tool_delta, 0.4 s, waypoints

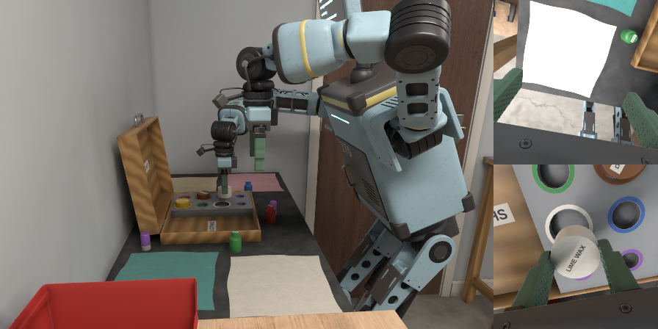R -78 435 1188, 0 100 1, -7 -1 100, 49. L 23 212 778, 0 100 0, -7 0 100, 110. Base. Camera 1332, 0 28 96, 100 0 0

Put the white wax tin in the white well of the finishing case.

R510495515500501500496 L500500500500500500500 B500500500
